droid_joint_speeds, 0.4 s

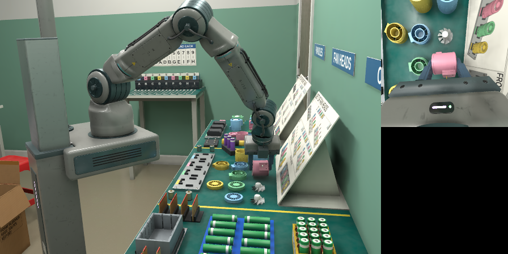R joints 67 55 28 103 2 30 -104, 462 -294 841, 24 32 -91, 80 -60 0, 53. Torso joints 583. Base. Camera -368 -1159 1285, 52 82 -24, 84 -55 -4

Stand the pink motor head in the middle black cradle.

[-0.17, -0.29, -0.02, 0.18, 0.30, 0.02, 0.37, 0.61, 0.000, 0.000, 0.000, 0.000]
